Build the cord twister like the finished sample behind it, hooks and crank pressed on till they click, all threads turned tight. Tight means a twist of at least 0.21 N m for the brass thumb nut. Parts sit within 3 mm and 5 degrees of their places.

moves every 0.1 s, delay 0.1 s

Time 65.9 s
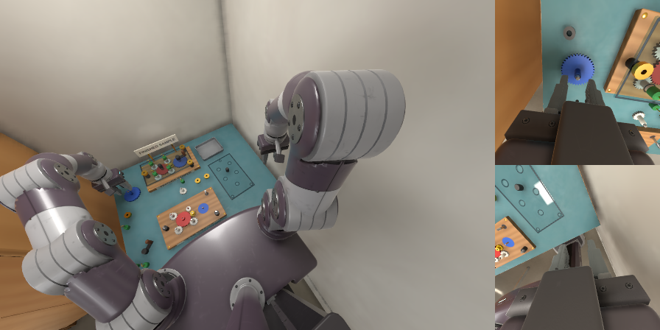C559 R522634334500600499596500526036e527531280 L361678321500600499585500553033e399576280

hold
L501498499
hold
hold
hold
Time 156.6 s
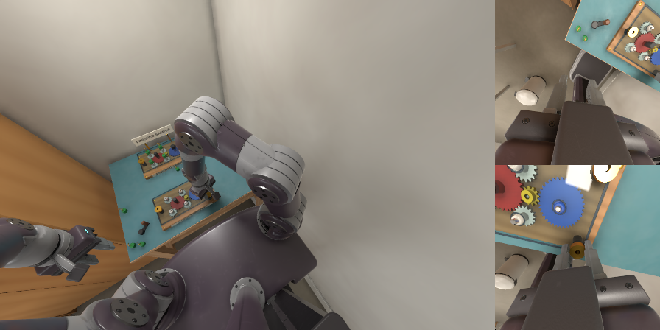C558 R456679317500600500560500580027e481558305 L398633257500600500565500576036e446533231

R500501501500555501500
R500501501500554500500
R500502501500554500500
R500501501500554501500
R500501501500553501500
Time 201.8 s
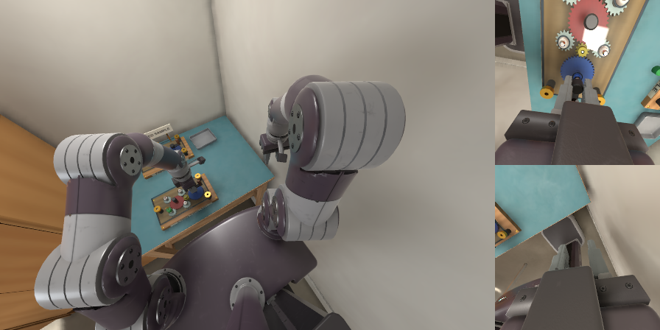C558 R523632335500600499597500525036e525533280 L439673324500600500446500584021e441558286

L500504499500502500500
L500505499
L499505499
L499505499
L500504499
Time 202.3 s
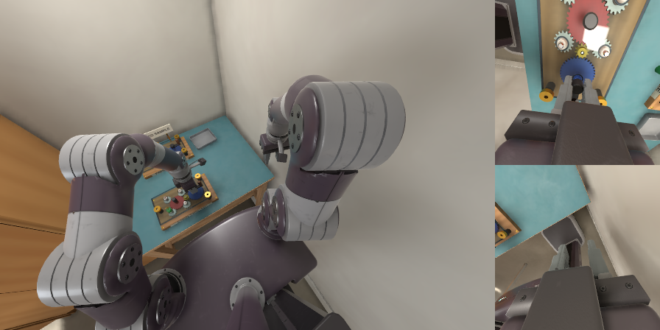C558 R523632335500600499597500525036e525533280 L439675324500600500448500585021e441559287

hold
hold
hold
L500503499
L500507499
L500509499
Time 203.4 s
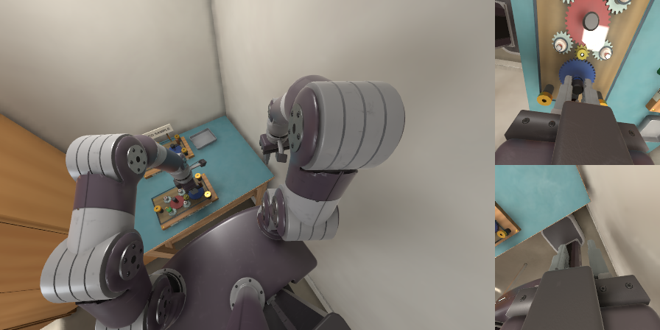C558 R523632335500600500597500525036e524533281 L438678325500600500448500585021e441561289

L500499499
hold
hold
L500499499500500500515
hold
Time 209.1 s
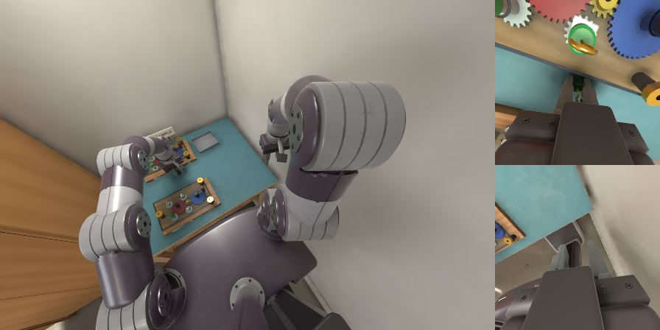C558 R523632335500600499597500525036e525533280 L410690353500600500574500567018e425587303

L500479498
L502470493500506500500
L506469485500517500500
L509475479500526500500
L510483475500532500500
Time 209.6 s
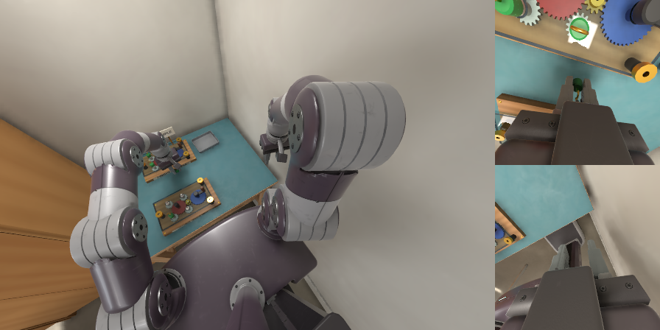C558 R523632335500600499597500525036e525533280 L411681350500600501581499559018e426578299

L511491473499535500500
L511495472499537501500
L511496473499536501500
L511496472500536500500
L511496473500536500500
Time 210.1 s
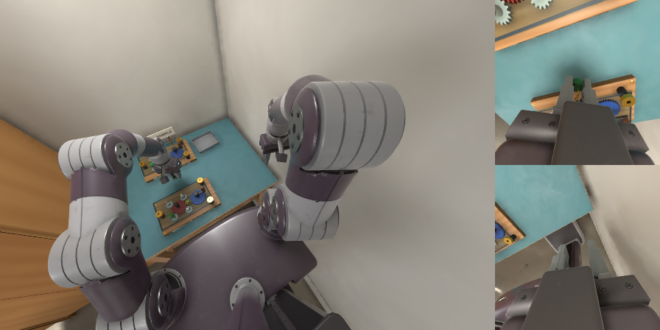C558 R523632335500600499597500525036e525533280 L417675338500600500600500502018e429567292

L511496472500536500500
L511496472499535500500
L511496473499535500500
L510497475499533500500
L509497478500528500500
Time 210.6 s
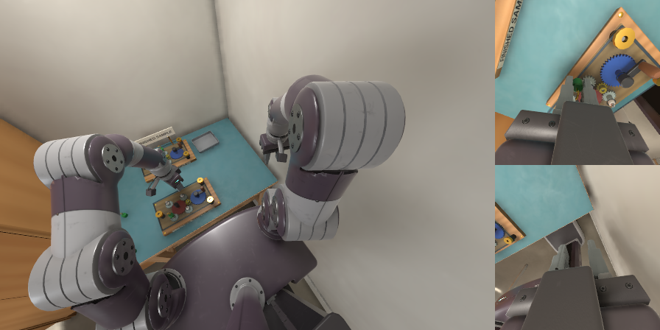C558 R523632335500600499597500525036e525533280 L423674324500600500581500441018e432559285

L507497483500520500500
L503498491500510500500
hold
hold
hold
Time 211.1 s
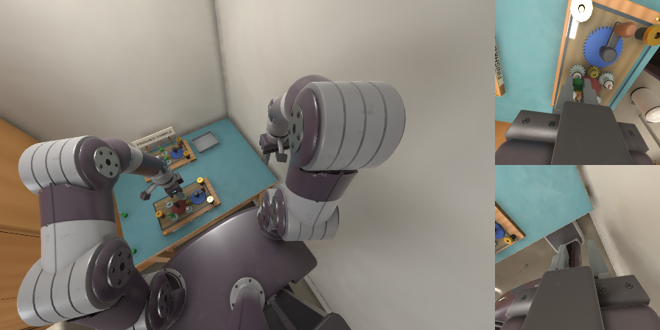C558 R523632335500600499597500525036e525533280 L425673317500600500560500420018e433556282

L500500500500499500500
L501502500500498500500
L501504499
L500505499
L500505499
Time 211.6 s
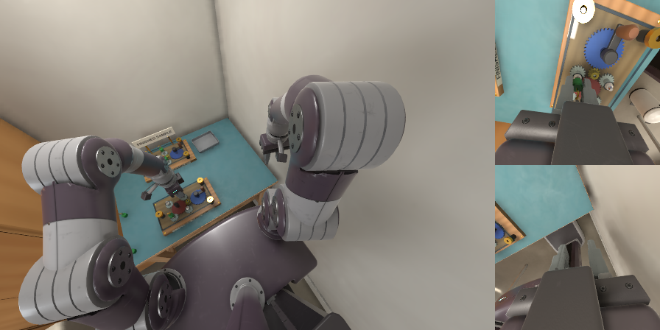C558 R523632335500600499597500525036e525533280 L425674318500600500561500421018e434557283

L500505499
L500503499
hold
hold
L500504499
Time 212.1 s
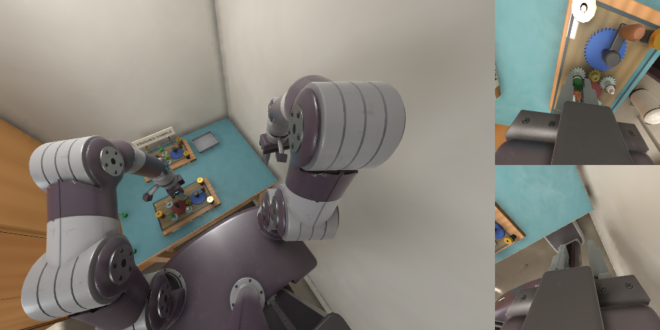C558 R523632335500600499597500525036e525533280 L425676317500600500561500421018e433558284

L500507499
L500510499
L500513499
hold
hold
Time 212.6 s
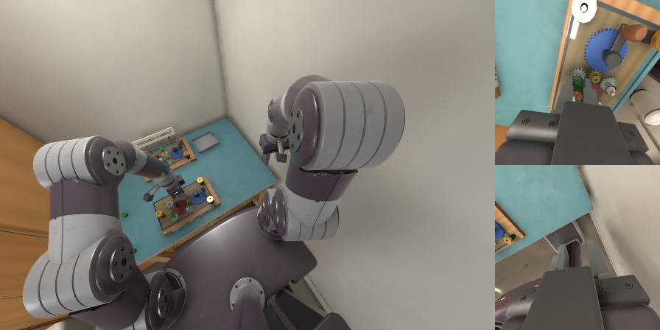C558 R523632335500600500597500525036e524533281 L425677318500600501561501421018e433559285

L499505499
L499500499
L500499499
hold
R500499499
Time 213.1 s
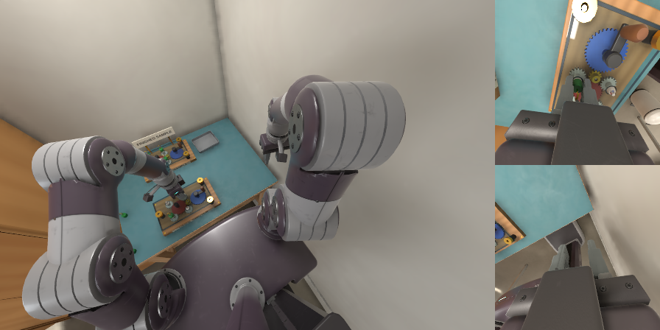C558 R523632335500600499597500525036e525533280 L426677317500600500561500421018e433559284

hold
L500499499500500500518
hold
hold
hold
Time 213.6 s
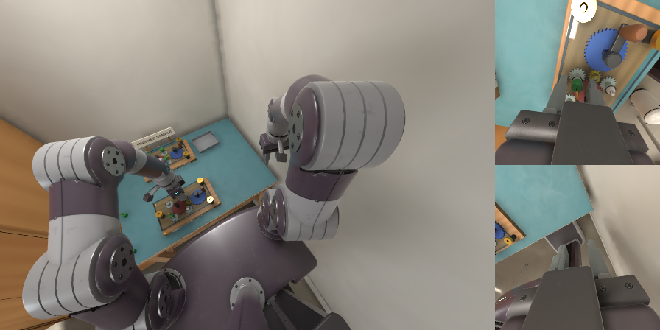C558 R523632335500600499597500525036e525533280 L426677317500600500561500421036e433559284

hold
L500497499
L500494499
L498486499
L497476499
L490474496500498500500
L481480493500496500500
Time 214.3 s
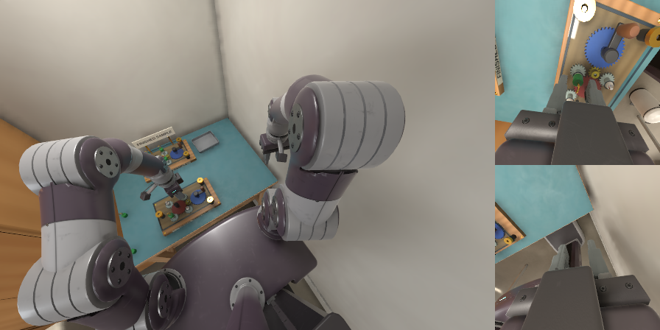C558 R523632335500600499597500525036e525533280 L425672317500600500561500421036e433555281

L468491490500494500500
L457501487500492500500
L450508484500490500500
L447510483499490501500
L446510483499490501500
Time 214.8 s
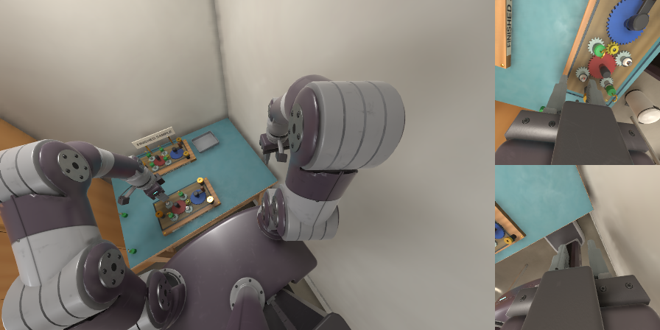C558 R523632335500600499597500525036e525533280 L408668312501600500570500429036e424553276

L447510484500490501500
L448511484500489501500
L446511483500489501500
L449510483500490501500
L451509485500491502500
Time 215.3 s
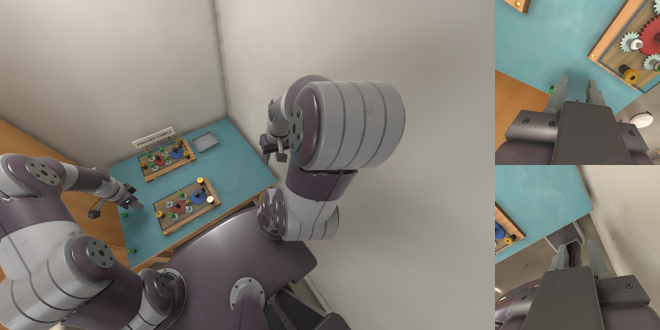C558 R523632335500600499597500525036e525533280 L380674304501600500582499443036e407560274

L461508488500493502500
L472506491500495501500
L484503494500497501500
hold
hold
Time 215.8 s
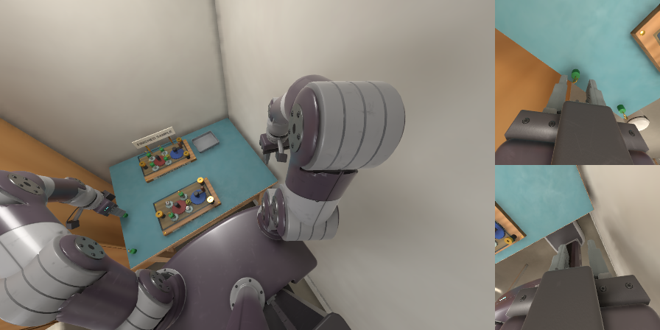C558 R523632335500600500597500525036e525533280 L363677298501600500588500453036e397566271

L501499500
hold
L500505499
L499513497
L499521497
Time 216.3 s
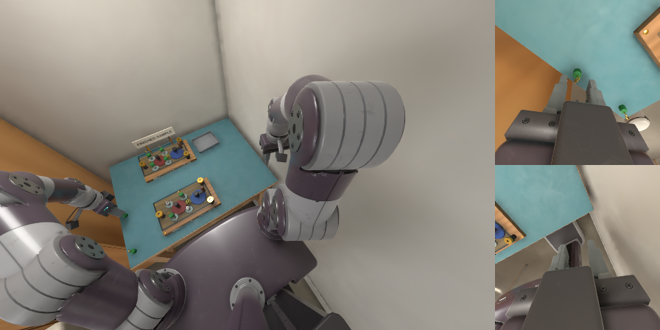C558 R523632335500600499597500525036e525533280 L362678298500600500588500453036e397567271

L499524498
L500522499
L501517499
L501509499
L501503499
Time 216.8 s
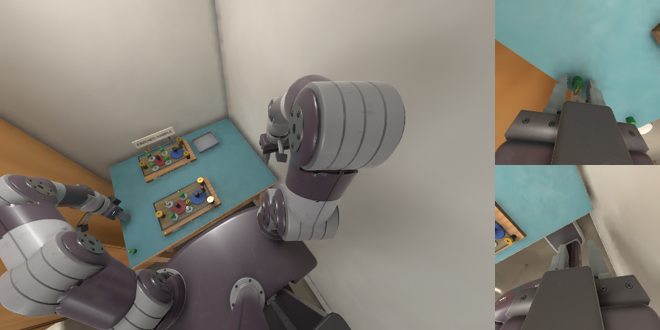C558 R523632335500600500597500525036e525533280 L362689297500600500588500453036e393575273

hold
hold
L501499500500500500464
hold
hold
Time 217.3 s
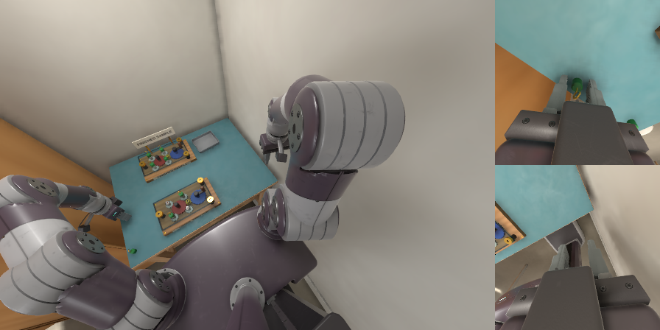C558 R523632335500600499597500525036e525533280 L362690297500600500588500453031e393575273

L500499499
hold
L501491499
L502478500
L506470501500492500500
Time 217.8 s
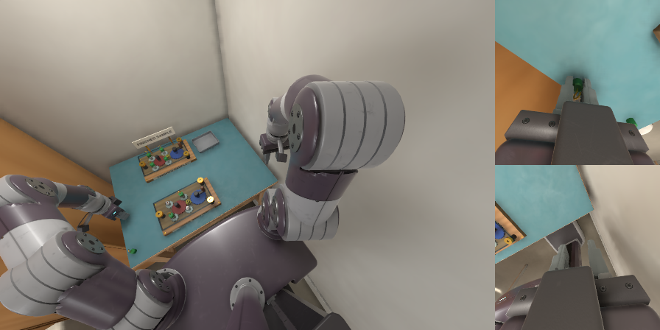C558 R523632335500600499597500525036e525533280 L362688297500600500588500453018e393575273

L513471502500479500500
L518478503500470500500
L519486504500466499500
L519492504500465499500
L519495504500464499500
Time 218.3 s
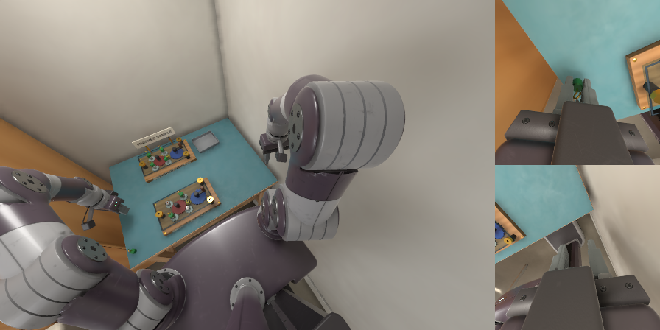C558 R523632335500600499597500525036e525533280 L369677299499600500600501495018e400564271

L519497503500464499500
L519497503500464499500
L519498503500464500500
L519498503500464500500
L519498504500465499500
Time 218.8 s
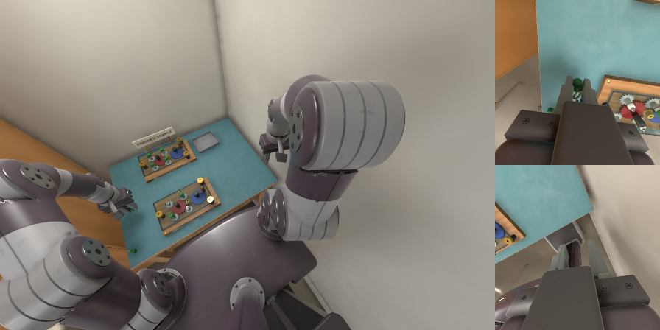C558 R523632335500600499597500525036e525533280 L379676301499600499582501557018e406561273

L519498504500465499500
L519497504501464500500
L519497503501464500500
L519498503500464499500
L519498503500464499500
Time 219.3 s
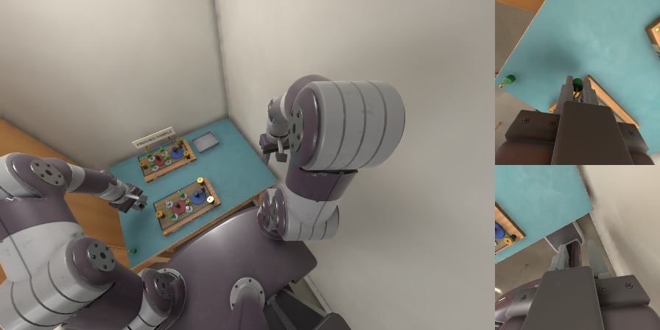C558 R523632335500600499597500525036e525533280 L388675303500600500532500595018e411559274

L519498503500464499500
L519498504500464500500
L519497504500464500500
L519497504501465500500
L519498503501464499500
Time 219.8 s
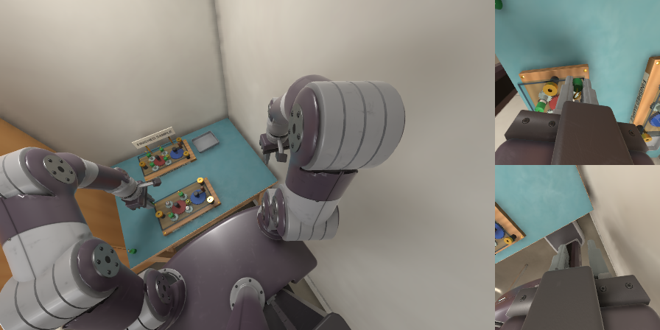C558 R523632335500600499597500525036e525533280 L398674306500600500469500595018e417557276

L519498503500463499500
L519498503500464499500
L519498504500464500500
L518498503500467500500
L517498503500470500500
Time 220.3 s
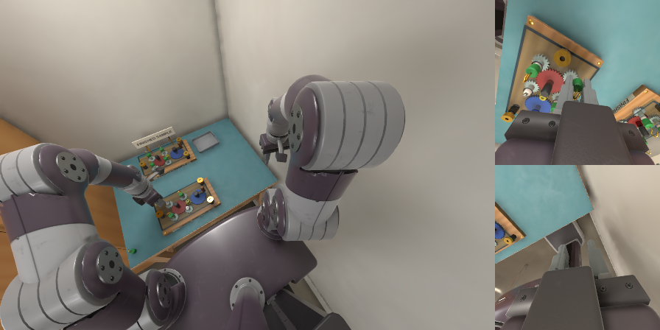C558 R523632335500600499597500525036e525533280 L407673308500600500418500557018e422556277

L513498502500480499500
L506499501500491499500
hold
hold
hold
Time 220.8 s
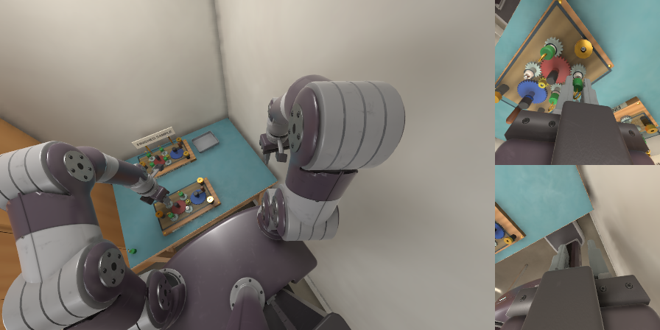C558 R523632335500600499597500525036e525533280 L412673309501600500407501536018e425555278

L500499499
hold
L500499498
hold
L500499499
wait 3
L500501499
L500503499
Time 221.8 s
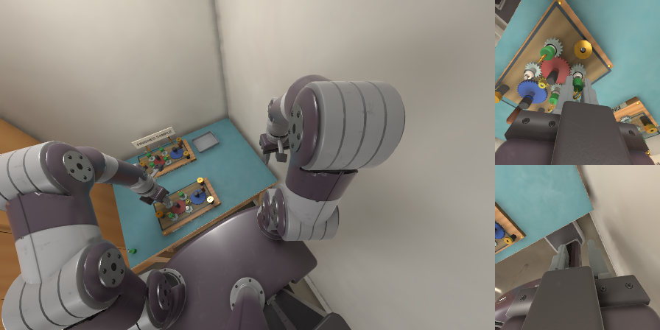C558 R523632335500600499597500525036e525533280 L411673309501600500407501537018e425555277

L500505499501500501500
L500505500
L500505500
L500504499
L500502499
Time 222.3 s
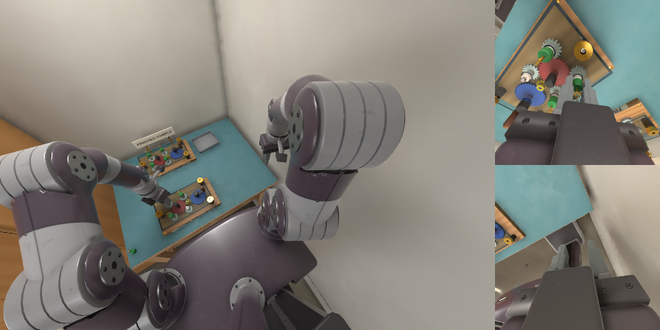C558 R523632335500600499597500525036e525533280 L411675309500600500407500537018e425557279

hold
hold
L500504499
L500507499
L500509499
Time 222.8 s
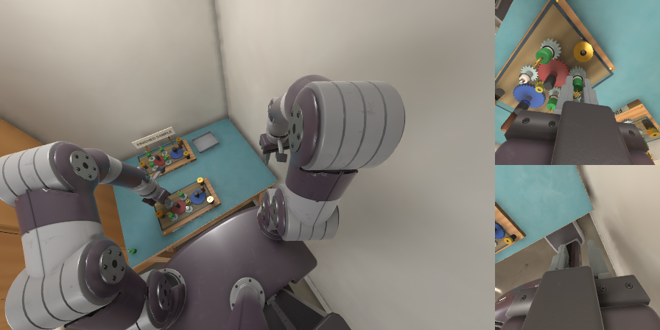C558 R523632335500600500597500525036e525533280 L411677309500600500407500537018e424557279

L500512499
hold
hold
L500505499499500499500
L500500499
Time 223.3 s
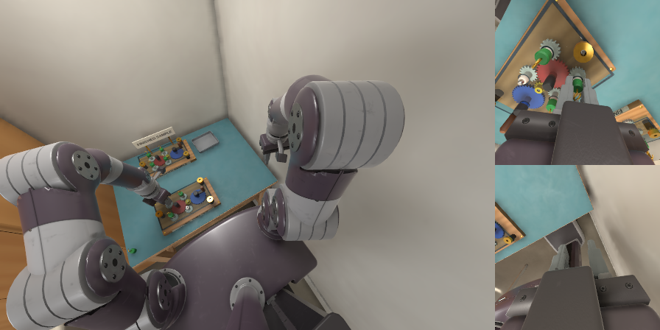C558 R523632335500600500597500525036e524533281 L411677309500600501407499537018e424558280

L500499499
hold
hold
L500499498500500500518
L500499499
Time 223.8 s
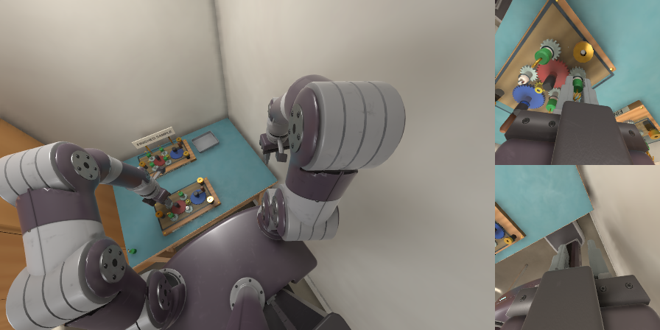C558 R523632335500600500597500525036e525533280 L411677309500600500407500537018e424558280

hold
hold
L500498499
L500495499
L500491499
L499482498500501500500
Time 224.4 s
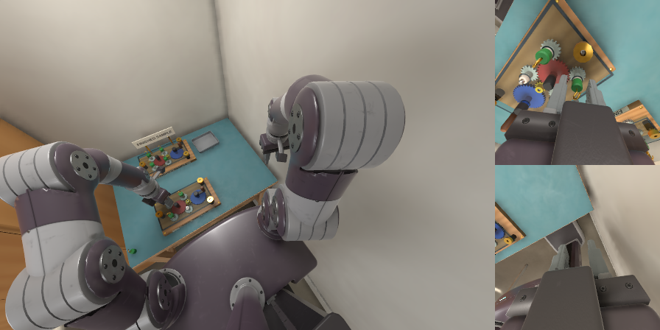C558 R523632335500600499597500525036e525533280 L411676309500600500407500537036e424557279

L497474494500503500500
L492476486500510500500
L487486476500519500500
L481498465500528500500
L476507458500534501500
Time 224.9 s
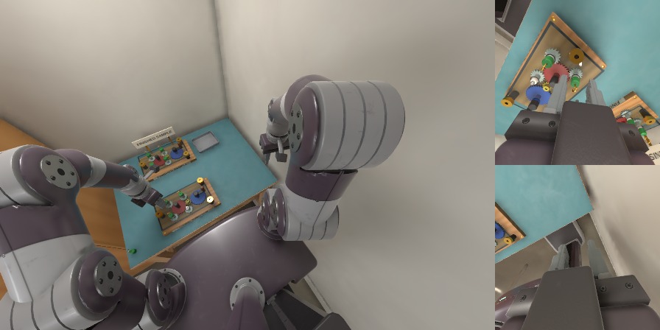C558 R523632335500600499597500525036e525533280 L408667303500600500413500550036e425550271

L474511455499536501500
L474512454499537501500
L474512454499537501500
L474512454499538501500
L474512455499537501500
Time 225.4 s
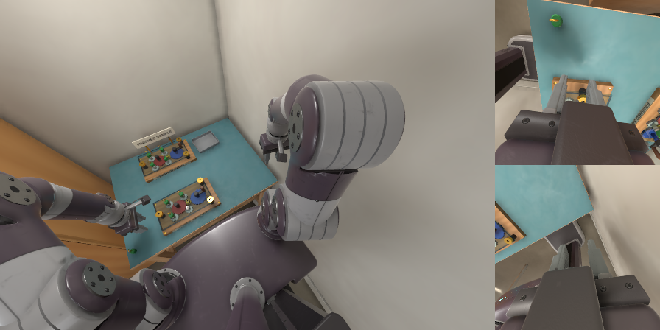C558 R523632335500600499597500525036e525533280 L396672281500600501460499591036e415551262

L476511458499534501500
L481509465499527501500
L487506476499518501500
L493503487499509500500
hold
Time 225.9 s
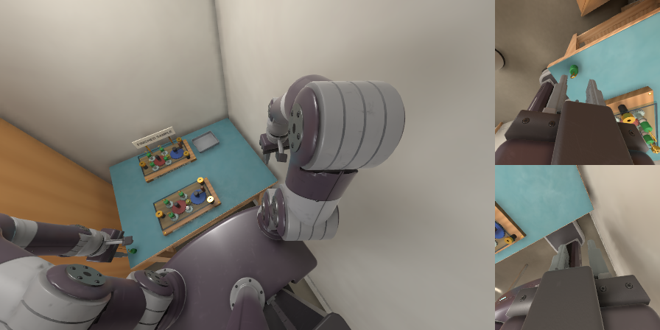C558 R523632335500600500597500525036e525533281 L385677263500600501511499599036e405554253

hold
hold
L501500500500500501500
L501501499500501501500
L501508500500506500500
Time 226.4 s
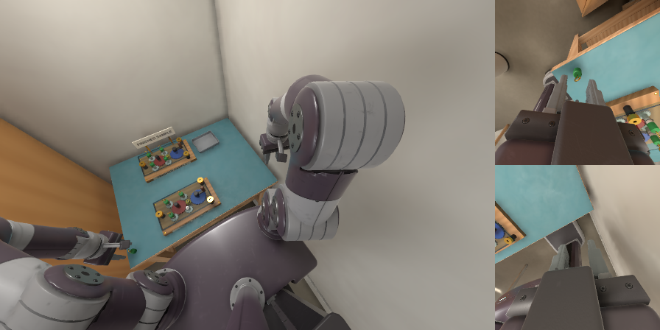C558 R523632335500600500597500525036e525533281 L384677262500600500514500599036e404554252

L502517500500511500500
L501524500500512500500
L500525500500510500500
L500520500500506500500
L501514500
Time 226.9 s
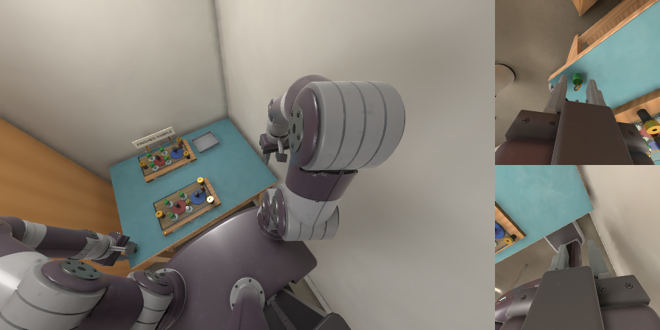C558 R523632335500600500597500525036e525533281 L385686262501600500529500596036e399561255

hold
L501502499
hold
hold
hold
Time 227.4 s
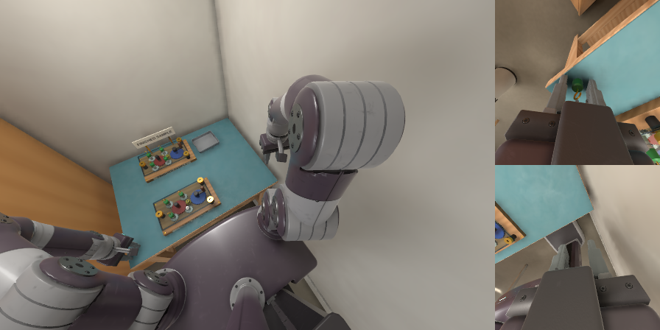C558 R523632335500600500597500525036e525533281 L385690262500600500531500595036e397565256

hold
L500499501
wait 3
L501499500500500501464
hold
L501500500500500500500
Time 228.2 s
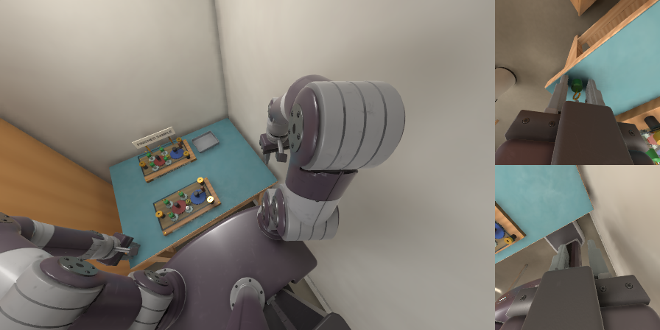C558 R523632335500600500597500525036e525533281 L385690262500600500531500595018e397564256

hold
L500493499
L500480499
L503468502500498500500
L508461505500496500500
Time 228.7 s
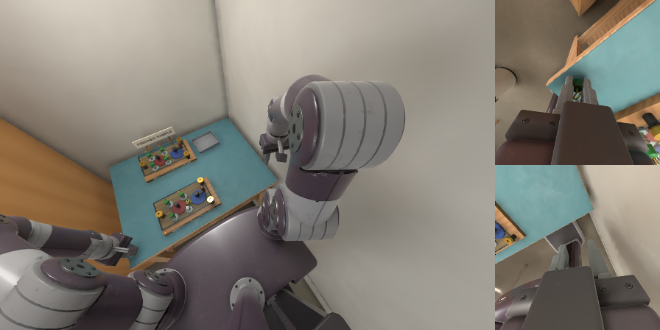C558 R523632335500600500597500525036e525533280 L385687262500600500531500595018e399561255

L515462512500489500500
L525468520500480499500
L533476526500472499500
L538480531501467499500
L541483533501465499500
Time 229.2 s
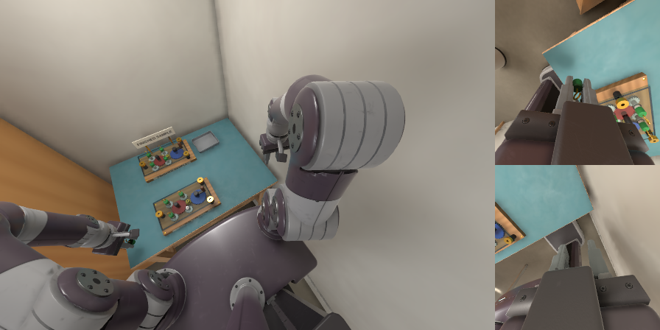C558 R523632335500600500597500525036e525533281 L394670270499600499505501600018e415548255

L542484534501465498500
L543486534501464498500
L542489534501464499500
L542496533501464499500
L542506533501464498500
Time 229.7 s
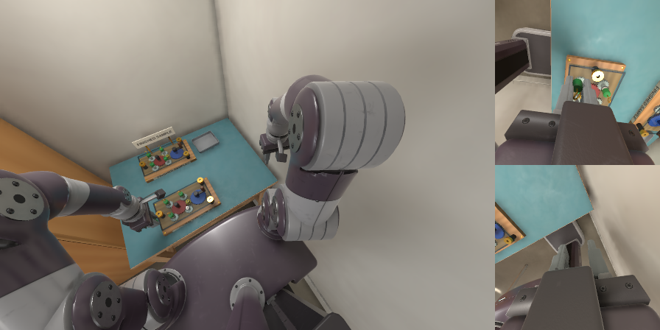C558 R523632335500600500597500525036e525533281 L414662287499600499445500584018e430543259

L540514532501465498500
L536519529501469499500
L528520522501476499500
L517519513501487499500
L508514506501494499500
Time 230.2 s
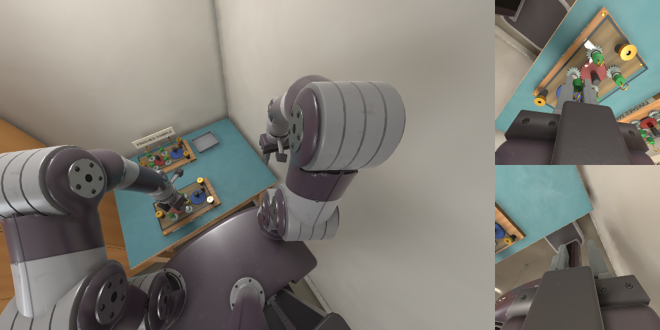C558 R523632335500600500597500525036e525533280 L433669301499600499409500542018e438549272

L503507502
hold
hold
hold
L500500499
L500502499
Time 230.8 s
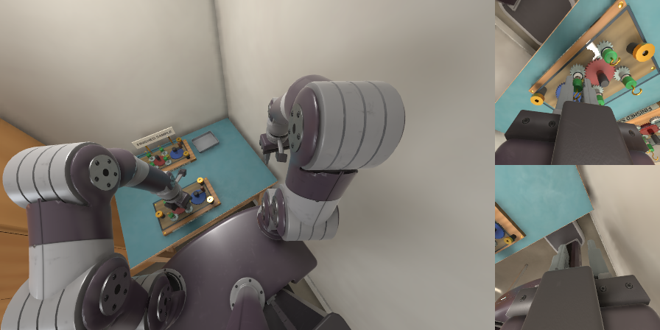C558 R523632335500600499597500525036e525533280 L435673303500600500407500537018e439552276

L500504499
L500505499
L500506499
L500505499
L500499499
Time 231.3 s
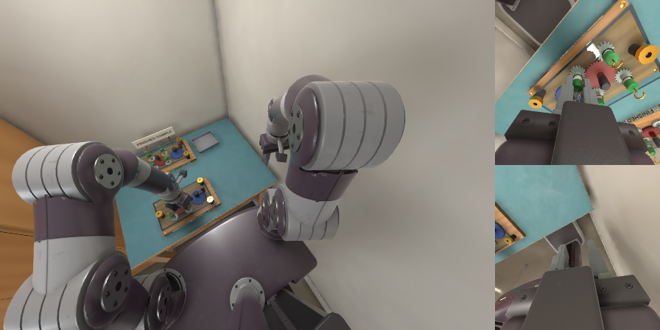C558 R523632335500600500597500525036e525533280 L435675303500600500407500537018e439553277

hold
hold
hold
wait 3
L500499500500501500500
hold
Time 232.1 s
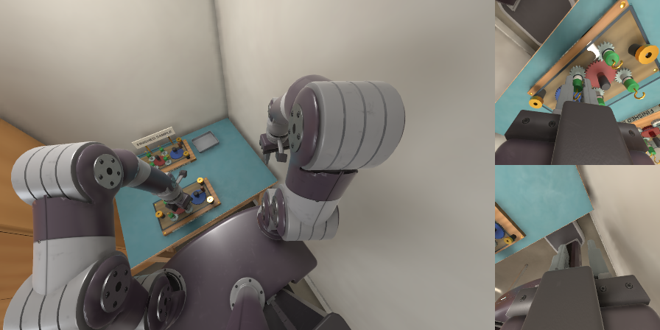C558 R523632335500600499597500525036e525533280 L435675303500600500407500537018e439553277

L499499500500501500500
L499499499
L500500499
L500502499
L500503499
